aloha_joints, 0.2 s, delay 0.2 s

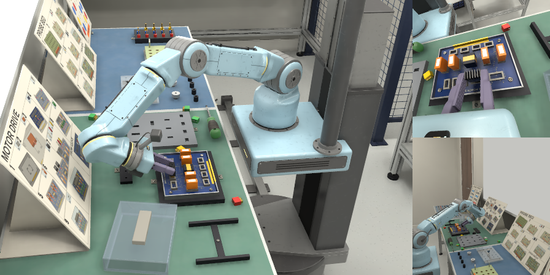R joints -29 63 10 58 -29 142 -19, 452 376 57, -88 1 -47, 1 100 0, 27. Torso joints 420. Base. Camera 562 1447 852, -16 -82 -54, -99 16 4
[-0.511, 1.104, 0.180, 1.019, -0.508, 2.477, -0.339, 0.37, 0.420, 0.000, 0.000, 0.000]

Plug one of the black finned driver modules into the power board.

[-0.514, 1.122, 0.173, 1.015, -0.494, 2.457, -0.334, 0.00, 0.420, 0.000, 0.000, 0.000]
